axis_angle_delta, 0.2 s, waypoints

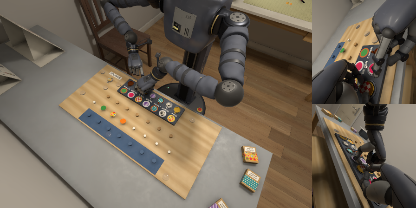R 358 -89 856, 20 28 -94, 56 75 34, 0, tips 33 78 94, 29 109 122, 5 41 64, -10 37 58, -22 37 55. L 411 4 851, 1 0 -100, -80 60 0, 11, tips 17 -28 106, 18 -65 107, 6 -43 71, -10 -41 63, -22 -39 57. Base. Camera 785 420 1582, -41 -36 -84, -67 74 1

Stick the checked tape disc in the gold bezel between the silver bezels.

right position: 0.0 0.0 0.1; rotation: -0.26 -0.11 -0.96 0.9; thumb: 0.0 0.0 0.0; index: 0.0 0.0 0.0; middle: 0.0 0.0 0.1; ring: 0.0 0.0 0.1; little: 0.1 0.0 0.1
left position: 0.0 0.0 -0.2; rotation: 0.07 0.27 -0.96 0.6; gripper: 1.0; thumb: 0.0 0.0 0.0; index: 0.0 0.1 0.0; middle: 0.0 0.0 0.0; ring: 0.0 0.0 0.0; little: 0.1 0.0 0.1
base: 0.0 0.0 0.0
